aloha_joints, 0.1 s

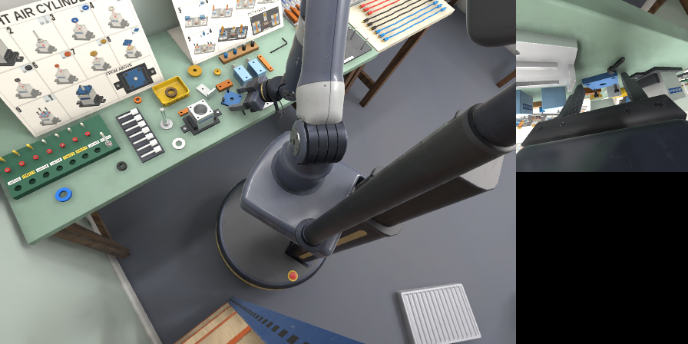R joints 50 49 131 118 47 -1, 364 -137 818, 72 16 -68, -23 97 -1, 69. Torso joints 491. Base. Camera 76 396 1608, 10 -40 -91, -85 -52 13
[0.875, 0.860, 2.287, 2.054, 0.826, -0.021, 0.63, 0.491, 0.000, 0.000, 0.000]

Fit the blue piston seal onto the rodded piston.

[0.840, 0.743, 2.293, 1.968, 0.723, 0.138, 0.63, 0.491, 0.000, 0.000, 0.000]
